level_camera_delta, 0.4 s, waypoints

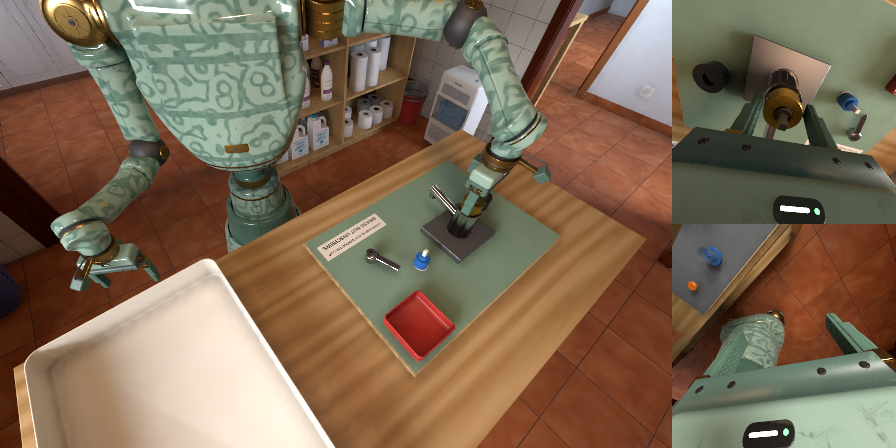R -509 718 386, 0 100 0, -99 0 -17, 110. L 343 527 497, 0 100 1, -73 0 -69, 57. Base. Camera 1505, 2 78 63, 100 -3 0

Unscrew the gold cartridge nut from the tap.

L500500501500597501500
